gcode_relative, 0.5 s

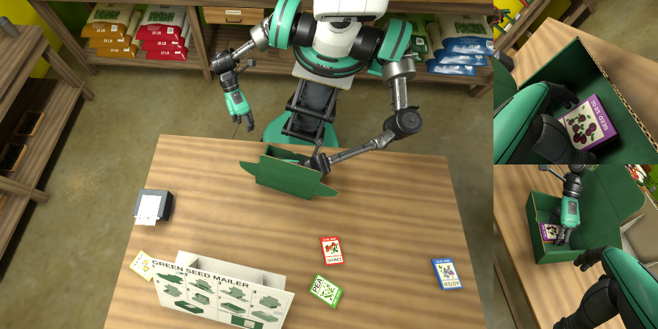R 474 -229 973, 0 -1 -100, 64 76 -1, 90, tips 15 -6 124, 24 99 125, 7 98 126, -10 41 66, -22 39 60. L 567 -6 809, 1 0 -100, -5 100 0, 79, tips 15 1 124, 24 -93 126, 6 -94 125, -10 -41 64, -22 -39 57. Base. Camera 975 15 1778, -36 -18 -91, -37 93 -4

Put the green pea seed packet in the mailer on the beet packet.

T1 G91 G1 X0.0 Y0.0 Z0.0 A0.0 B0.0 C0.0 S89.2
T2 G91 G1 X0.4 Y1.4 Z47.5 A0.0 B0.0 C0.2 S80.5
T2 M100 (thumb) -0.1 2.0 0.0
T2 M100 (index) 0.0 -2.6 -0.2
T2 M100 (middle) 0.0 -1.9 0.0
T2 M100 (ring) 0.0 1.0 2.2
T2 M100 (little) 0.7 0.1 1.4
